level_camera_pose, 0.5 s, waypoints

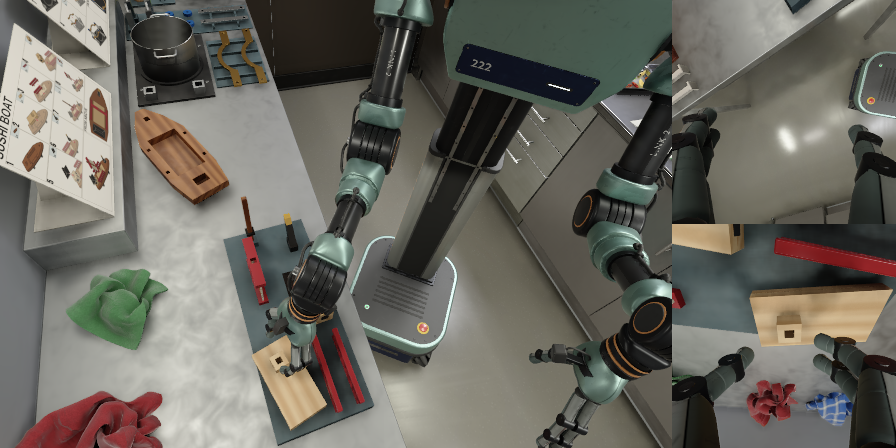R -48 809 240, -29 94 -18, 54 0 -84, 60, tips 0 -39 146, 12 38 147, -12 38 147. L 400 691 135, -29 94 -16, 23 23 95, 126, tips 0 75 145, 12 -74 147, -12 -74 147. Base. Camera 926, 6 83 56, 100 -8 0
R488702310471594482554500416060t500500500i500500500m500500500 L600673284471594484523523595126t500500500i500500500m500500500 B500500500

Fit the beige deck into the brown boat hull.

R487705308472594481555500417060i500501500m500501500
